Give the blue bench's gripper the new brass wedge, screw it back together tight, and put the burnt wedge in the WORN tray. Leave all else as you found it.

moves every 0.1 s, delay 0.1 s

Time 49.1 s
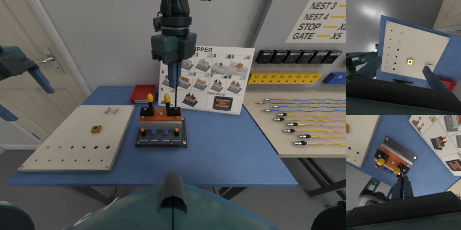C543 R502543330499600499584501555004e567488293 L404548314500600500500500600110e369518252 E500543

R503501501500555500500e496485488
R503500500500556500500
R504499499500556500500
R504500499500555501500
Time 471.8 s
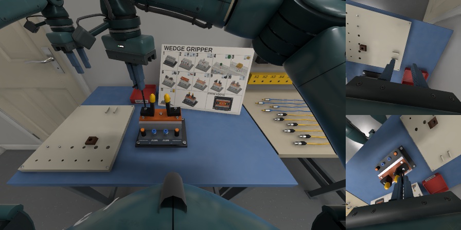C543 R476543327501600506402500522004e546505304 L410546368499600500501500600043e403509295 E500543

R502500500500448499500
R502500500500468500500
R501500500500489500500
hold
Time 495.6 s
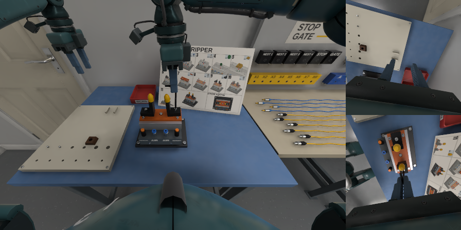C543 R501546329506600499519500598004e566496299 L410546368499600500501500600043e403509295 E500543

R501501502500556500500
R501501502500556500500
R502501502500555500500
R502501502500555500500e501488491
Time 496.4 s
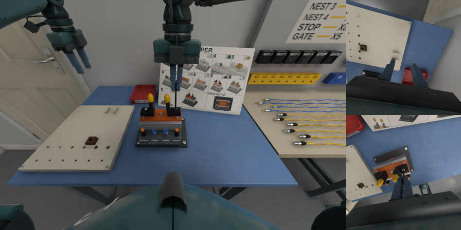C543 R503546330498600494595500470004e566486291 L410546368499600500501500600043e403509295 E500543

R502501499500555500500
R502501498500556500500
R501501498500556500500
R501501498499555500500e496488487
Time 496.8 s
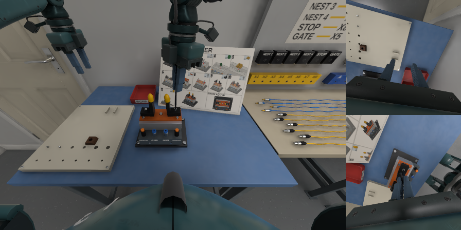C543 R504547329494600498541501409004e565479284 L410546368499600500501500600043e403509295 E500543

R500501497499555500500
R500501497499556500500
R499500498500548500500
R499494499500509500500
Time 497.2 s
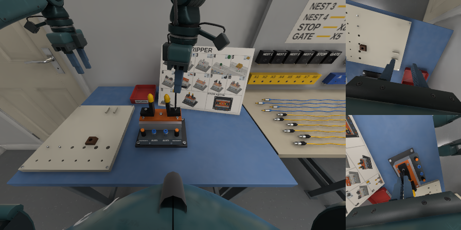C543 R504547328494600502464500407004e561473277 L410546368499600500501500600043e403509295 E500543

R500489501500468500500
R501491503500449500500
R501497503500445500500
R499499503500444500500
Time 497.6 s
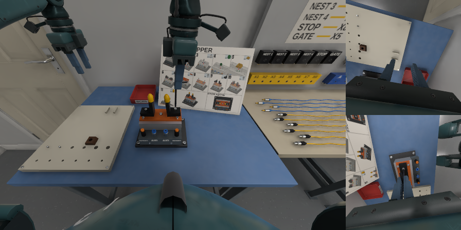C543 R504543329494600498526500403004e566478284 L410546368499600500501500600043e403509295 E500543

R498500502500444499500
R498500502500445499500
R498500502500445500500
R498500501500445500500
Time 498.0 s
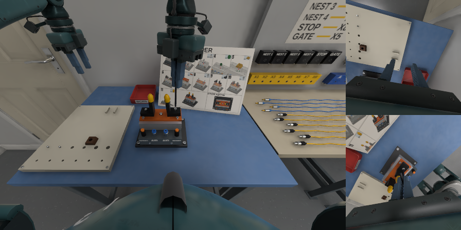C543 R503543330497600494589500455004e567486292 L410546368499600500501500600043e403509295 E500543

R498501500501445500500e497511509
R497501499501445500500e495506505
R497500499500445500500
R498499499500445500500
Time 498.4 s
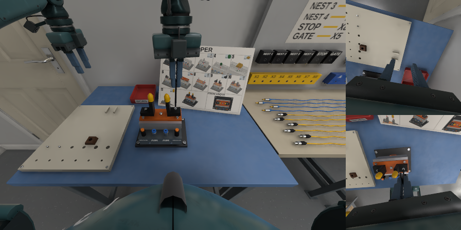C543 R502543330502600494594500535004e566490295 L410546368499600500501500600043e403509295 E500543

R499500499500444500500e499508507
R499500498500444500500
R498500497500445500500
R499501498500445499500
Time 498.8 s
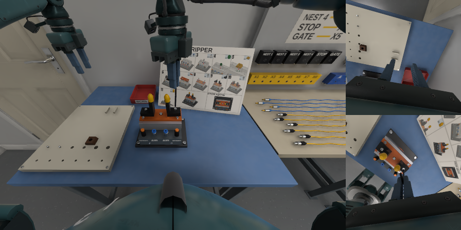C543 R501543329506600497537500593004e566494298 L410546368499600500501500600043e403509295 E500543

R500500498500445500500
R500500497500445500500e506507503
R501500497500445500500
R501500498500444500500
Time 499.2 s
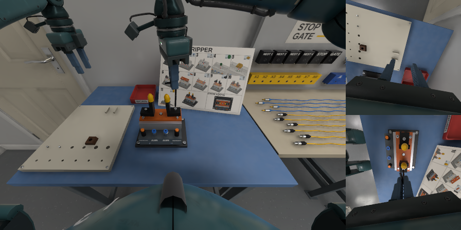C543 R501543328506600503456500590004e568498300 L410546368499600500501500600043e403509295 E500543

R502500499500445500500
R502500499500445499500
R502500499500445499500e508509503
R502500499500445500500
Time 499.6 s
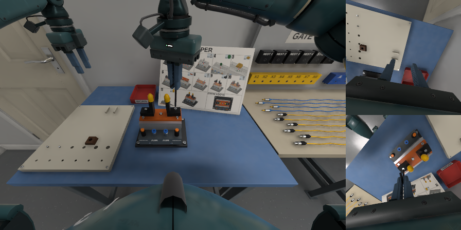C543 R502543327502600506404500528004e571503302 L410546368499600500501500600043e403509295 E500543

R502500500500448500500
R502500500500467500500
hold
hold
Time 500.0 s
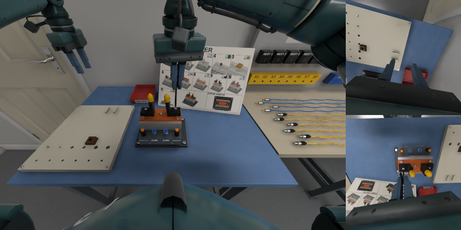C543 R503543327498600506402500479004e574507304 L410546368499600500501500600043e403509295 E500543

R499500500500500500500
hold
R500501500500499500500
R500504499500496500500
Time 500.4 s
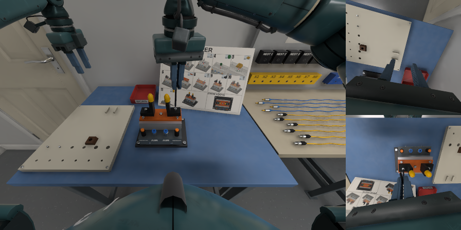C543 R503543327498600506402500478004e573507304 L410546368499600500501500600043e403509295 E500543

R500508499500495499500
R500509500
R499507500500505500500
R498506500500526500500
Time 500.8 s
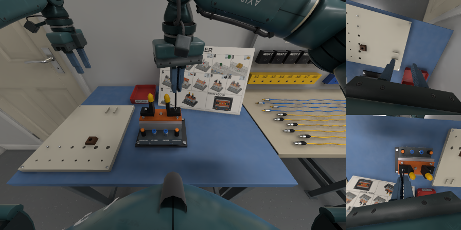C543 R503546327499600506403500477004e574508304 L410546368499600500501500600043e403509296 E500543

R498505501500545500500e495490497
R498505501500554500500e493488496
R498505502500556501500e493489496
R498505502499556500500e492490496
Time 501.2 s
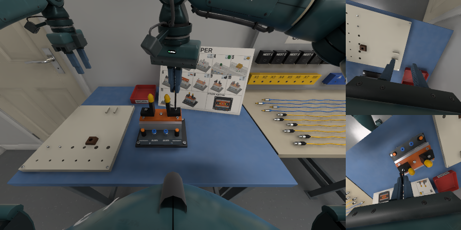C543 R502546327503600506412500548004e571503303 L410546368499600500501500600043e403509296 E500543

R498505502499556500500
R499505502500556500500
R499505502500555500500
R500505503499556500500
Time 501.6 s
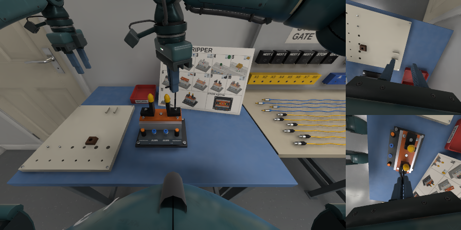C543 R501546328506600502476500597004e567499301 L410546368499600500501500600043e403509296 E500543

R500505503499556500500e496491495
R501505502500556500500e497490494
R501505502500556500500e499492494
R502505502499556500500e500492494
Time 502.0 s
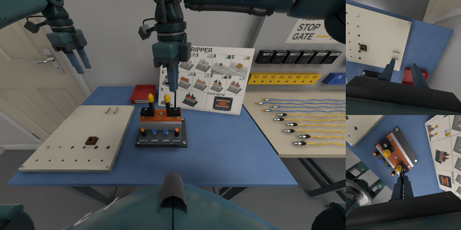C543 R501546329505600497556500583004e566495298 L410546368499600500501500600043e403509296 E500543

R502505502499556500500
R502505501499556500500
R503505501499556500500
R503504500499556500500
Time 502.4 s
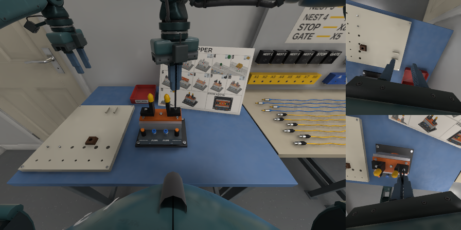C543 R502546330501600494599500515004e567491295 L410546368499600500501500600043e403509296 E500543

R503504499499556500500e502486488
R502504498499556500500
R502504498499556500500
R501504498499555500500
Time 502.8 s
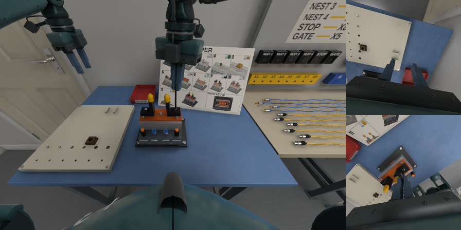C543 R503547329496600495577500437004e567485290 L410546368499600500501500600043e403509295 E500543

R501501498500555500500
R501501498500555500500e493481480
R500501498500555500500
R500501498500555500500
